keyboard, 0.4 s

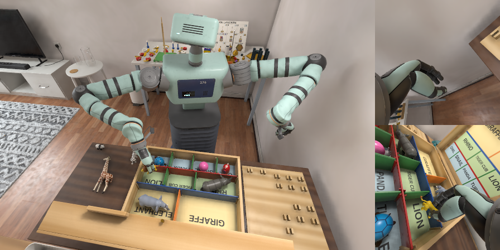R -177 699 415, -1 100 0, 46 1 -89, 8, tips 13 28 104, 19 49 105, 5 50 105. L 454 658 578, -5 97 25, -98 0 -19, 15, tips 13 -25 104, 20 -53 105, 5 -53 105. Base. Camera 818, -1 71 70, 100 1 0

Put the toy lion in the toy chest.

R> d1 f56 q1 x8
